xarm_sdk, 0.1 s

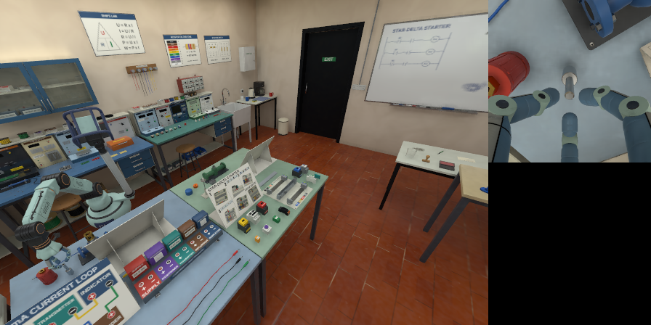R 566 43 977, 0 0 -100, 50 87 0, 25, tips 0 -21 146, 17 10 146, -17 10 146. Base. Camera 1438 863 1894, -83 22 -52, 29 95 -7
arm.set_servo_cartesian([566.0, 42.8, 977.5, -179.8, -0.1, 150.2])
arm.set_gripper_position(148)
arm.move_thumb(0.0, -21.0, 145.7)
arm.move_index(17.3, 10.1, 145.5)
arm.move_middle(-17.2, 10.2, 145.6)
base.move(0.0, 0.0, 0.0)

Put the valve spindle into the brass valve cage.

arm.set_servo_cartesian([565.0, 43.0, 952.3, -179.8, -0.1, 150.2])
arm.set_gripper_position(139)
arm.move_thumb(0.0, -20.5, 145.4)
arm.move_index(17.3, 10.6, 145.5)
arm.move_middle(-16.5, 9.7, 145.2)
base.move(-0.2, 0.1, 0.0)
